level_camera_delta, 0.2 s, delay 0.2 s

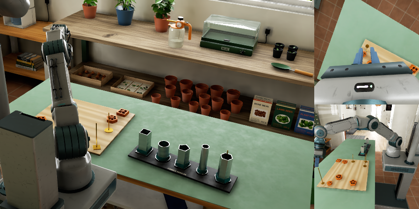R -431 852 1847, -6 95 30, 98 0 19, 22. Base. Camera 1047, 3 49 87, 100 -6 0

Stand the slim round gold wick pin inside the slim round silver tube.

R499531497501500500500 B500500500
